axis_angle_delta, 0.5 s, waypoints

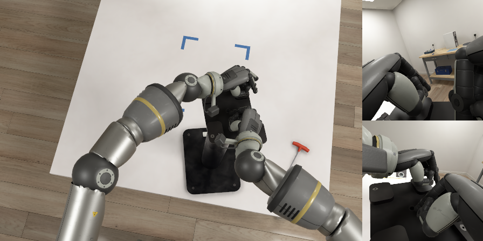R 626 -94 1223, 38 46 -80, 89 -43 18, 0, tips 18 37 68, 15 40 104, 5 36 63, -8 34 55, -19 32 50. L 700 -141 1230, 1 -65 -76, -68 56 -48, 0, tips 18 -37 67, 14 -40 105, 5 -37 62, -9 -34 56, -19 -33 50. Camera 289 -24 2155, 30 6 -95, 18 -98 -1

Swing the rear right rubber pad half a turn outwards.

right position: 0.1 0.0 -0.5; rotation: -0.28 0.94 -0.19 0.1; thumb: 0.0 0.0 0.0; index: -0.1 0.2 0.1; middle: 0.0 0.0 0.0; ring: 0.0 0.0 0.0; little: 0.0 0.0 0.1
left position: 0.2 0.0 -0.5; rotation: -0.36 0.62 0.70 0.1; thumb: 0.0 0.0 0.0; index: 0.0 0.0 0.0; middle: 0.0 0.0 0.0; ring: 0.0 0.0 0.0; little: 0.0 0.0 0.0
